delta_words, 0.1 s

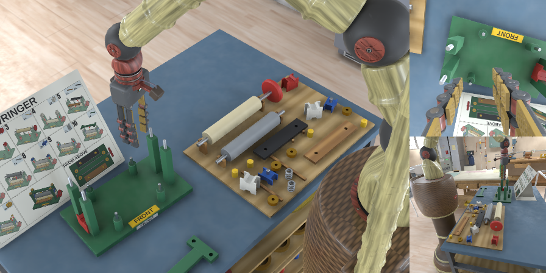R -209 1023 1024, -2 100 -1, -52 -2 -85, 44. Base. Camera 2110, -3 71 70, 100 4 0

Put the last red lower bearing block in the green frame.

R right 47 down 8 away 42 ccw 7 B500500500
